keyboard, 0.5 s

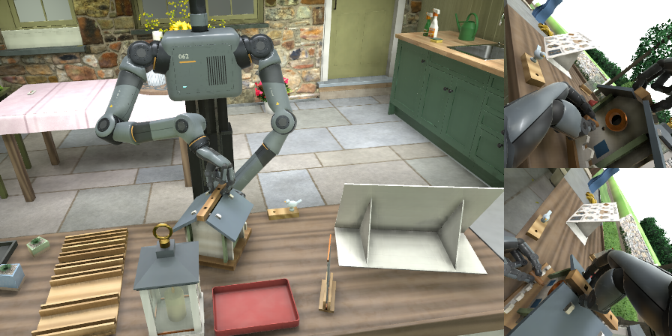R -124 624 1034, -8 94 -34, 96 -2 -27, 25, tips 14 26 124, 26 73 125, 6 63 125, -13 40 64. L -103 748 1103, -27 1 -96, -96 1 27, 2, tips 16 -37 123, 24 -56 125, 6 -55 124, -13 -42 57. Base. Camera 1640, -2 47 88, 100 3 0

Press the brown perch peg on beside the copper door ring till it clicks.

R> x15 L> a9 r1 s17 k1 q1 x2
